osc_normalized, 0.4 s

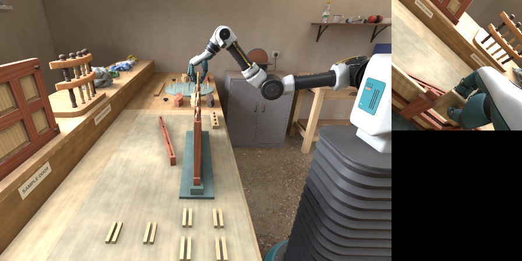R 656 -301 349, 1 0 -100, 99 14 1, 10, tips 15 34 124, 22 59 126, 5 59 125, -13 56 121, -28 55 109. Base. Camera 645 724 598, 2 -90 -44, -100 -2 1

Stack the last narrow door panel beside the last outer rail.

[-0.001, -0.002, -0.289, -0.006, 0.001, 0.007, 1.00, 0.000, 0.000, 0.000, 0.000, 0.000, 0.000, 0.000, 0.000, 0.000, 0.000, 0.000, 0.000, 0.000, 0.000, 0.000, 0.000, 0.000, 0.000]
